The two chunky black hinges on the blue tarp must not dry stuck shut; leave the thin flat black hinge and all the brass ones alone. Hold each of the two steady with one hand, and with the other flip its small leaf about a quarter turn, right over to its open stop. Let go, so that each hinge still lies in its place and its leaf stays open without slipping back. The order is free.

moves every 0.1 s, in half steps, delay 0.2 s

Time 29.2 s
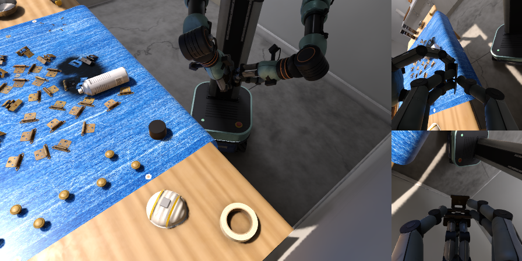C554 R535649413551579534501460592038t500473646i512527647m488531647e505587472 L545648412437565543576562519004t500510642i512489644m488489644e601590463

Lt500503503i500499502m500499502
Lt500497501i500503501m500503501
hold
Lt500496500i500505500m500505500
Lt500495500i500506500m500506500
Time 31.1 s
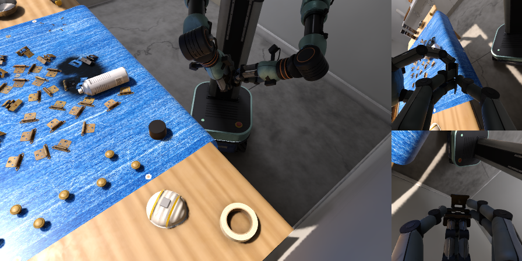C554 R535649414551579534501460592040t500472646i512526646m488532647e505588472 L545647412436565542576562519000t500506644i512494646m488494646e601590462

Rt500491500i500509500m500507500
Rt500490499i500509500m500509499
Rt500493499i500507500m500506499
Rm500500499
Rm500496500
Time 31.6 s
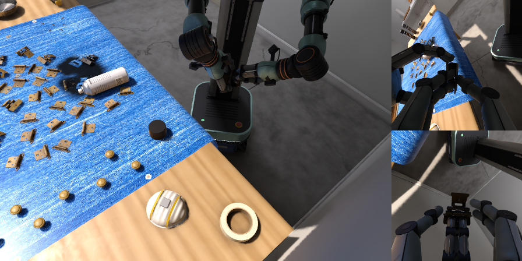C554 R535649413551579534501460592059t500462646i512535647m488541647e505587472 L545648412437565543576562519000t500506644i512494646m488494646e601590463

R498494504t500497500i500504500m500499500
R494488500
R488478496
R482470494
R480466492 L502496504506494496500
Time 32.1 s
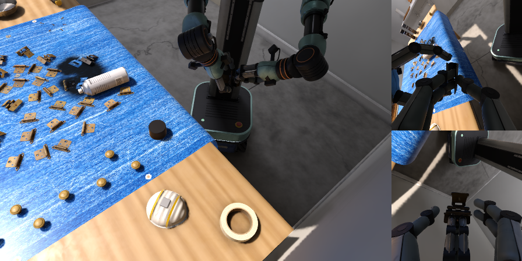C554 R534648413551579534501460592064t500459645i512540647m488540646e505587472 L545648412437565543576562519000t500506644i512494646m488494646e601590462

R482466492 L502496504516484488500
R488474496500500498500 L502496504530470479500
R494488502500502494500 L500496506543456471500
R498498506498504492500 L500496506551448465500
R500502508496506490500 L502498506553446465500
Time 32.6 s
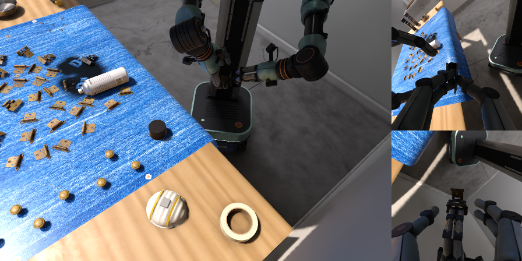C554 R530641410552578534501460592065t500458645i512541646m488540646e502583469 L545647412437565543577544546000t500506644i512494646m488494646e601589462

R500502508496506486500 L502496504555442463500
R500504510496508480500 L502498506555442463500
R500504510495510474500 L500496504555444463500
R500506510493512472500 L500496504555444463500
R500508508493514472500 L500496504555444463500
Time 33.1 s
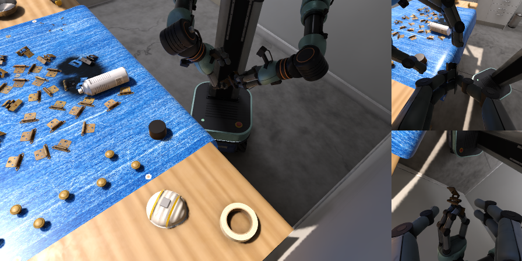C554 R530642411563572528501462593065t500458645i512541646m488540646e499588473 L545648412437565543552494585000t500506644i512494646m488494646e601590463

R500508510493514472500 L502498506555444463500
R500508510493512470500 L502496504555444463500
R500506510493512470500 L502496504553444463500
R500508508495512472500 L502496504553444463500
R502508510495512472500 L502498506555444463500
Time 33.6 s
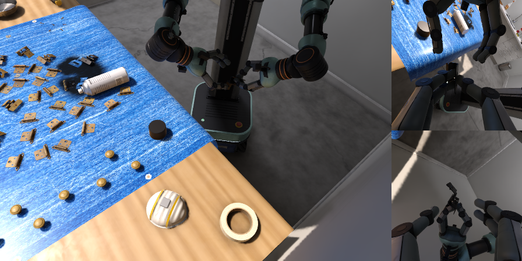C554 R530644412584552514503469595065t500458645i512541646m488540646e492597481 L544647412437565543490439578000t500506644i512494646m488494646e601589462

R502506508493512472500 L502496504555446463500
R502508508493512474500 L502496504555446463500
R502506508494510478500 L502496504555444463500
R502504508496508482500 L502498506555442463500
R502502506496506486500 L502496504549448467500
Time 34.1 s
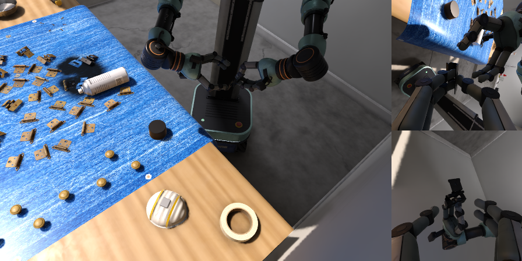C554 R531646413595531503506473596065t500458645i512541646m488540646e489601485 L544647412437564543439424524000t500506644i512494646m488494646e601589462

R502500506498504490500 L502496504537462475500
R506500504498504494500 L502496504522476482500
R516500504 L502498504510490492500
R526502505
R534504505
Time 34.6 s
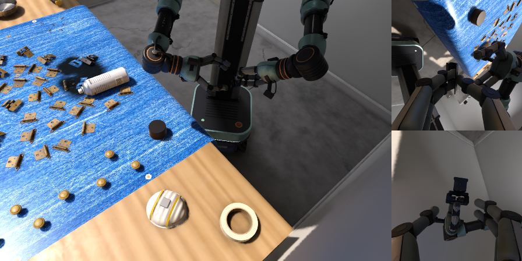C554 R532647413597522498508474596065t500458645i512541646m488540646e489602486 L544648412437565543424438482000t500506644i512494646m488494646e601589462

R536506503
R536504503
R526502505
R516502504
R510500504
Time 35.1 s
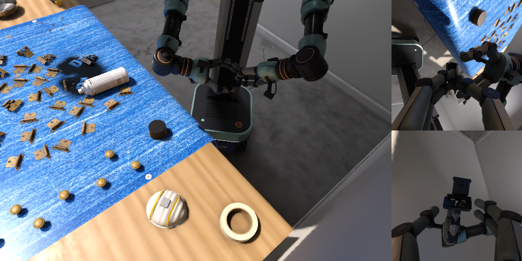C554 R540649413597522499507474596065t500458645i512541646m488540646e494603486 L545648412437565543424438482000t500506644i512494646m488494646e601589462

hold
hold
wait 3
R500498504500502500500
R498502506502506500500
R496506510502510500500
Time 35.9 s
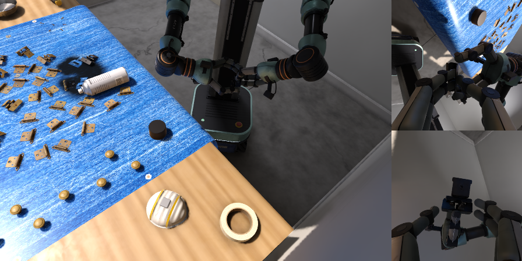C554 R541649413597523498508474596065t500458645i512541646m488540646e494603487 L545648412437565543424438482000t500506644i512494646m488494646e601589462

R496508514502514500500
R496512516504520502500
R496516520506524502500
R494520522506530500500
R492522522506534500500
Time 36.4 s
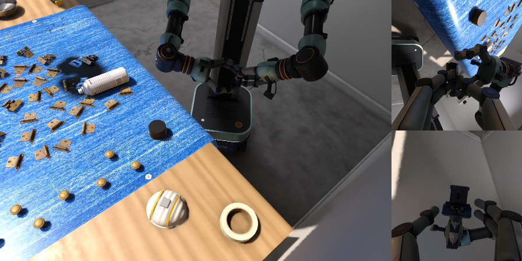C554 R540652415596524487520471594065t500458645i512541646m488540646e494610496 L545648412437565543424438482000t500506644i512494646m488494646e601589462

R492524522506536502500
R494524522506536502500 L502496504
R498526520506534502500
R500526518506534502500
R502524512506530500500
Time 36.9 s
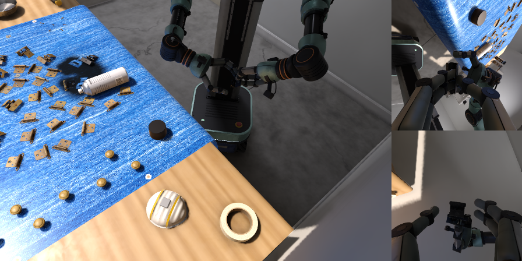C554 R537660420586528457550466580065t500458645i512541646m488540646e497621521 L545647412437565543424438482000t500506644i512494646m488494646e601589462

R500522504504526500500
R498522490502516502500
R496520478502510500500
R490510478
R484500488
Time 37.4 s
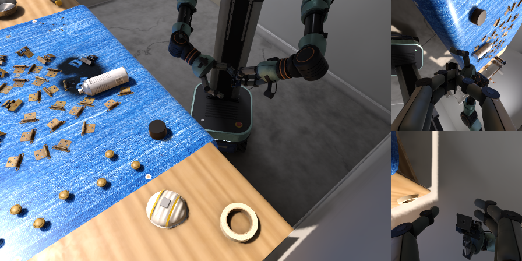C554 R537666419576530442565464567065t500458645i512541646m488540646e501622527 L545647412437565543424438482000t500506644i512494646m488494646e601589462

R478494498 Lt500473482i500524486m500524486
R476492501
R474490503
R474488501
R476486499
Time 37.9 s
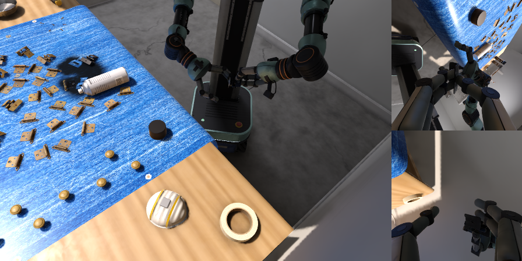C554 R532666417576530442565464566066t500458645i512541646m488542647e498621525 L544647412437565543424438482000t500506644i512494646m488493646e601589462

R476484497m500497500
R476482497 Lt500474484i500526485m500526485
R478480498m500495500
R480478496 Lt500475484i500528483m500527483
R484478496m500494499
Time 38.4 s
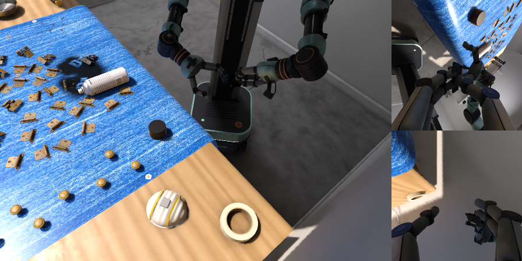C554 R526662416576530442566464566067t500458645i512541646m488544647e493621526 L544647412436564543424437481000t500505643i512492647m488492647e601589462

R492486498m500495499
hold
Rm500501500
Rm500503500
hold
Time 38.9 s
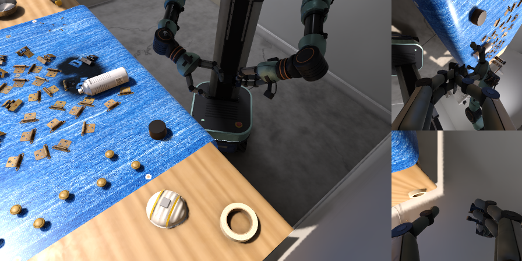C554 R523660415576530442565464566065t500458645i512541646m488539646e491621525 L545647412437565543424438482000t500505643i512493646m488493646e601589462

hold
Rm500502501
R502498500
hold
Lt500475485m500526485
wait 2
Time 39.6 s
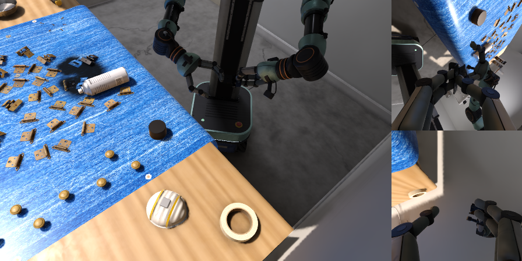C554 R523660415576530442565464567066t500458645i512541646m488541647e491621525 L545647412437565543424438482000t500505644i512493646m488493646e601589462

R504506508
R506514510
R514508506
R520492496
R518480490
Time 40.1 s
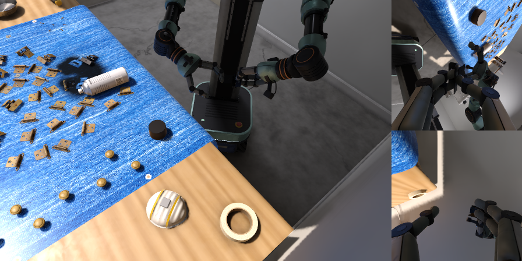C554 R524662416576530442565464567066t500458645i512541646m488542647e492621525 L545647412437565543424438482000t500505644i512493646m488493646e601589462

R508472488
R498468488
R492470490m500499499
R492472490
R496474490
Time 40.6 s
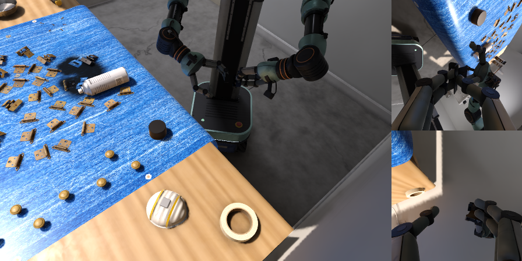C554 R527657413576530442565464567066t500458645i512541646m488542647e494621524 L545647412437565543424438482000t500505644i512493646m488494646e601589462

R498482494
R502490498
R506506506m500502501 Lt500476486m500527483
R508518514t500496500i500504500m500506501
R511524528498494500500m500508501
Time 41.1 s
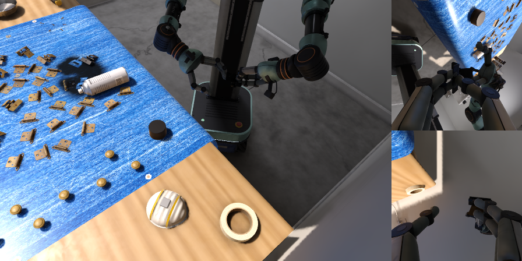C554 R525653412576530442565464567064t500458645i512541646m488539646e493621523 L545647411437564543424437482000t500505644i512493647m488493647e601589462

R513522534496486500500m500508500
R513506528496476498500i500502500m500505500
R516488514496468498500m500501500
R518478502494464498500m500498500
R522476494492462498500
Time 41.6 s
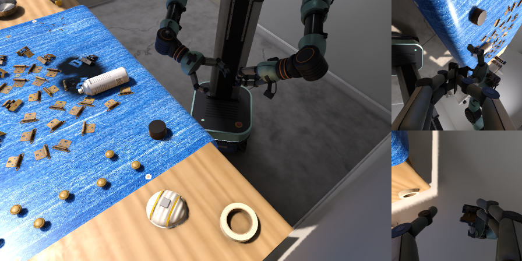C554 R528658418581528449558465573074t500454645i512544647m488547647e492621524 L545647412437565543424438482000t500506644i512493646m488494646e601589462

R524476489492462498500
R526478487494462500500
R524480487494464500500
R522482488494468500500
R522486488494472500500
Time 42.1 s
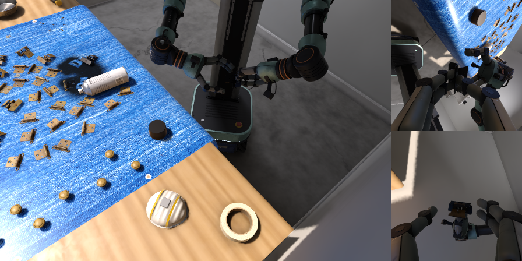C554 R534652416594524477530470591073t500454645i512545647m488545647e492614505 L545648412437565543424438482000t500506644i512493646m488494646e601589462

R522490492496478500500
R522492496498486500500
R522496500500492500500
R516498502
hold
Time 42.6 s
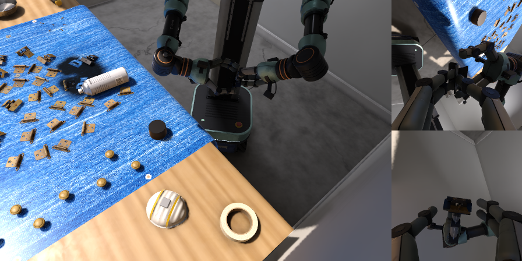C554 R540650413597522499507473596073t500454645i512545647m488545647e494602485 L545648412437565543424438482000t500506644i512493646m488494646e601589462

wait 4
R502496504
hold
hold
R500494506500498504500t500505500i500495500m500495500
R500494508500496506500t500510500i500491500m500491500
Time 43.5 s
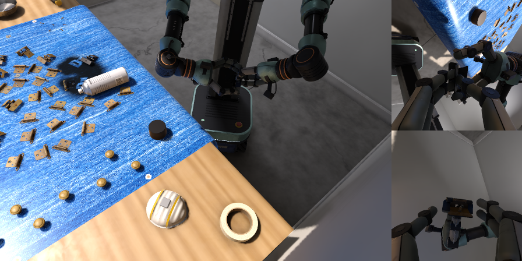C554 R541650413597523500507473596073t500454645i512545647m488545647e494601485 L545648412437565543424438482000t500506644i512493646m488494646e601589462

R502496506500498504500t500512500i500488500m500488500
Rt500511500i500489500m500488500
R502496504t500502500i500499500m500499500 Lt500476486i500527483
Rt500503499i500500499m500500499
hold
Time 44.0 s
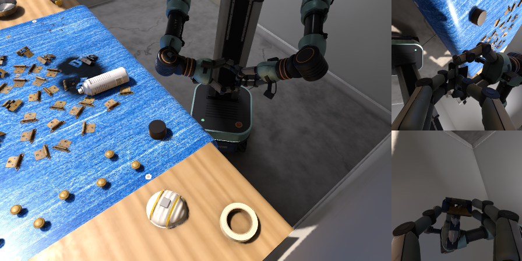C554 R541650414597525501506473596053t500464645i512534647m488535647e494602486 L545647412437565543424438482000t500506644i512493646m488494646e601589462

Rt500507499i500496499m500496499
Ri500496500m500496500
hold
hold
Ri500498500 Lt500481490i500521488m500520489
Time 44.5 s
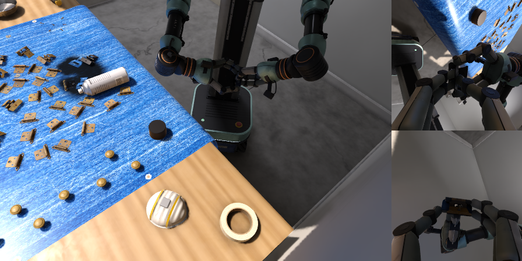C554 R541650414597525501506473596052t500464645i512533646m488534646e494602486 L545647412437565543424438482000t500506644i512494646m488494646e601589462

Lt500494497i500508497m500507497
Lt500501500i500499500m500499500
Lt500502500i500498500m500498500
Lt500503500i500497500m500497500
Li500497499m500497499
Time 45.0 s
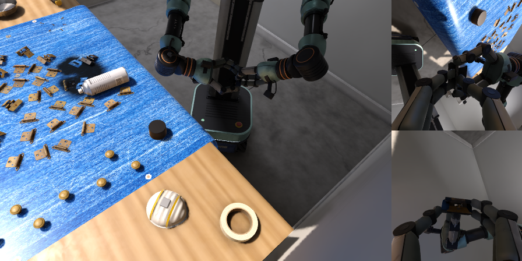C554 R541650414597525501506473596052t500464645i512533646m488534646e494602486 L545647412437565543424438482000t500507645i512492647m488492647e601589462

Lt500502500
hold
Lt500501500i500499500m500499500
Lt500502501i500499501m500499501
Lt500502501
Lt500502501
Lt500502500
L502496504t500504500i500497500m500497500
L510488500t500509500i500491500m500491500
L518478494
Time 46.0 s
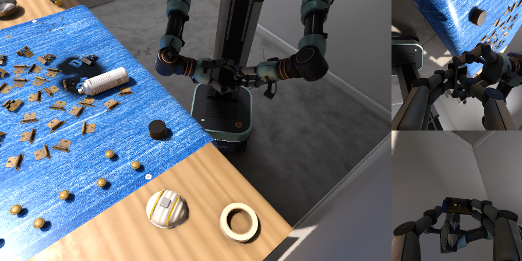C554 R541650414597525501506473596052t500465645i512533646m488535647e495602486 L545647412437565543424438482008t500513646i512488647m488488647e601589462

R498498506 L526472489500498500500t500506500
R494498508 L528470487500498502500
R492498508 L526472491
R492498508 L522476492500498502500
R486498510500500502500 L514484496
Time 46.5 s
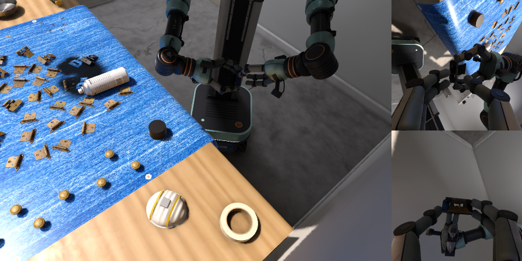C554 R540650414597525501506473596052t500465645i512533646m488535647e494603487 L550642409436564542424437481026t500522646i512479647m488479647e604589461

R478498514502502504500
R464500521502506508500
R449502529504508510500
R431504536504510514500
R417506540506512516500
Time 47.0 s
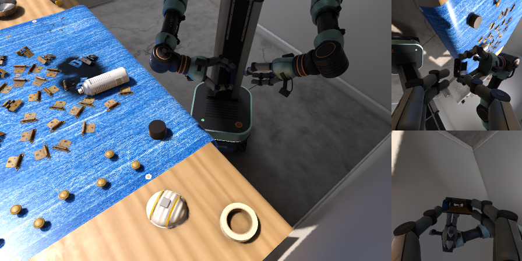C554 R534651417596530499510472596052t500465645i512533646m488535647e490608494 L552640407435564542425437480026t500522646i512479647m488479647e605589460

R409508544506514518500
R401508548508514520500
R399508550508514520500
R399508550508514522500
R401508548508514520500
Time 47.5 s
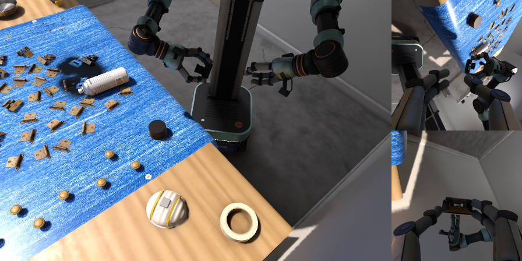C554 R513653427590543491524470592052t500465645i512533646m488535647e479613508 L552640407435564542425437480026t500522646i512479647m488479647e605588460

R401508546506514520500
R401508548506514520500 L502498504
R401508548508516522500
R401508550508516522500
R403508548508514522500
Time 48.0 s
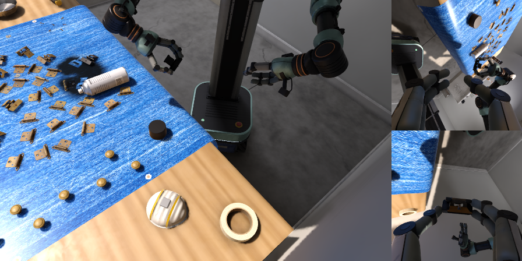C554 R483656440576562482544471585052t500465645i512533646m488535647e458609528 L552640407436564542425437480026t500522646i512479647m488479647e605588460

R403508548508514520500
R401508548508514520500
R403508548506514522500
R403508548506514522500
R401508548508516522500
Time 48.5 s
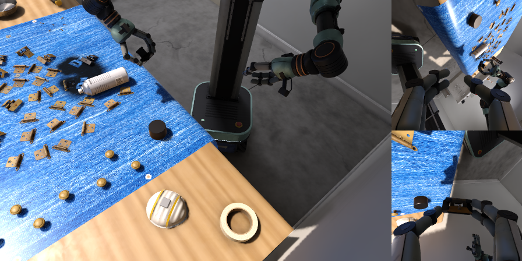C554 R456660452560577478560475576052t500465645i512533646m488535647e443597541 L552640407436564542425437480026t500522646i512479647m488479647e605588460

R403508548508516522500
R401510548508516522500
R403514546508514522500
R409524544508514522500
R413538544506514522500
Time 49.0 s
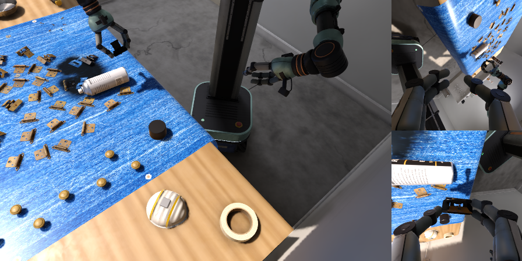C554 R429663464540588476574484566052t500465645i512533646m488535647e434583548 L552640408436564542425437480026t500522646i512479647m488479647e605588460

R427560538506514522500
R443578529508514522500
R466584517508514520500
R484580508506512518500
R498568504504510514500
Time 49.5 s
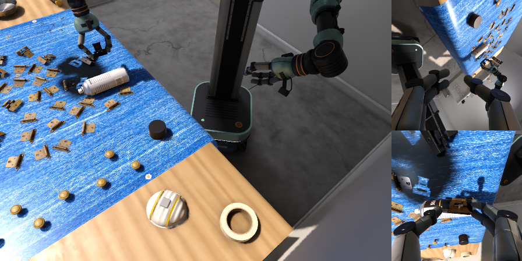C554 R408679474519596478584495555052t500465645i512533646m488535647e438590546 L552640408436564542425437480026t500522646i512479647m488479647e605588460

R504556502502506508500
R504538500
R504526500
R502512502500500502500
hold
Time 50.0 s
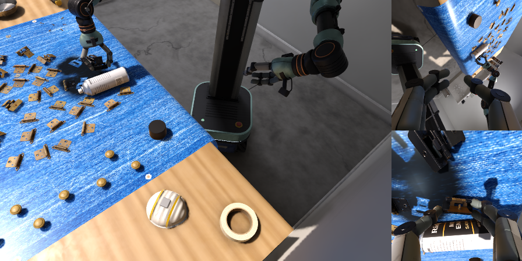C554 R407694474511597480587501550052t500465645i512533646m488535647e444598541 L552640407436564542425437480026t500522646i512479647m488479647e605588460

hold
hold
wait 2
R504496500 L504498502
hold
hold
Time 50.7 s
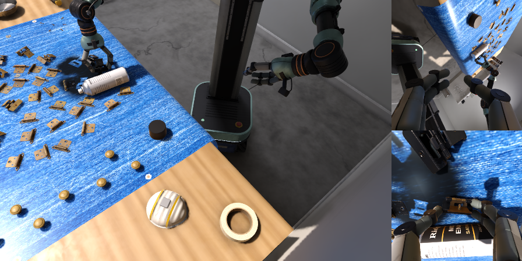C554 R407696474510597480587501550052t500465645i512533646m488535647e445599540 L552640407436564542425437480026t500522646i512479647m488479647e605588460

hold
R502502500502502500500
R502508500
R502508500502500500500
R500504502502500502500
R502502502
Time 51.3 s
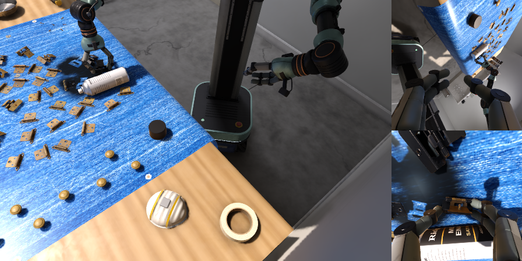C554 R407697474510598480587501549052t500465645i512533646m488535647e446600538 L552640407436564542425437480026t500522646i512479647m488479647e605588460

R502502500502502500500t500504500
Rt500501500i500499500m500499500
Rt500499500i500501500m500501500
Rt500498500i500502500m500502500
Rt500497500i500504500m500504500
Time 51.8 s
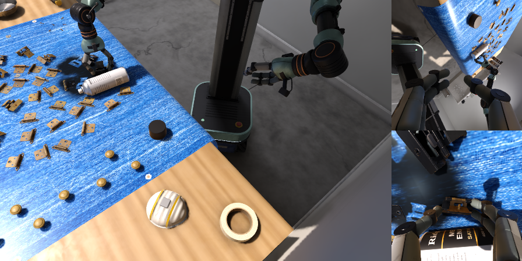C554 R407698474510598482587500548053t500464646i512534647m488535647e447601536 L552640407436564542425437480026t500522646i512479647m488479647e605588460

Rt500496500i500505500m500505500
Rm500503500
Ri500503500m500502500
hold
hold
R502474502t500496500i500504500m500504500
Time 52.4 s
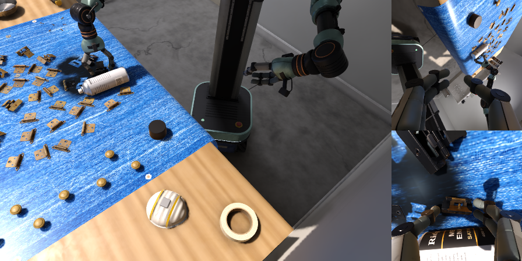C554 R407698474510598482587500549063t500459645i512539646m488540647e447601536 L552640407436564542425437480026t500522646i512479647m488479647e605588460

R502450502i500505500
R502432504500508500500t500496500i500504500
R502424504502516500500
R498424510504526500500m500501500
R492432516504534500500
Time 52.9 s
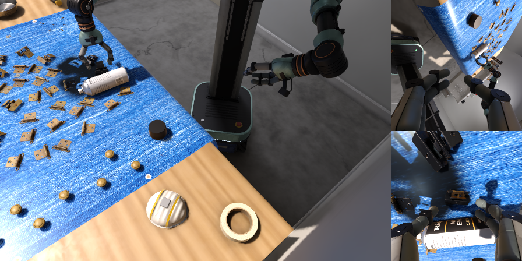C554 R406688474509598482589500545071t500456645i512544647m488543647e443597542 L552640407436564542425437480026t500522646i512479647m488479647e605588460

R483446530504536500500
R473460543506536500500
R467476553506538498500
R463490557504538500500
R463500557504536500500
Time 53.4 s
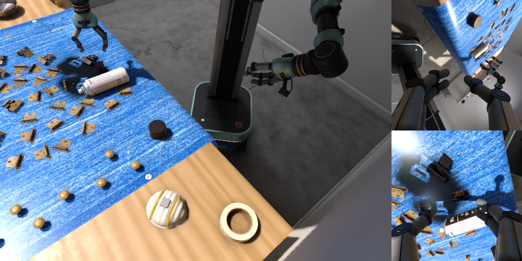C554 R402674481503599485599499516072t500455645i512544646m488544647e433581552 L552640407436564542425437480026t500522646i512479647m488479647e605588460

R465508555504536500500
R471524549506536500500
R477538540506536500500
R487544526504532500500
R496540514504524502500
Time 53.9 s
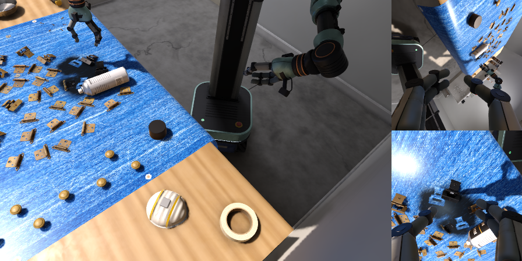C554 R391679495499599490598499479072t500455645i512544646m488544647e431576555 L552640407436564542425437480026t500522646i512479647m488479647e605588460

R500530506504516502500
R502518502502512500500
R502508502
hold
hold
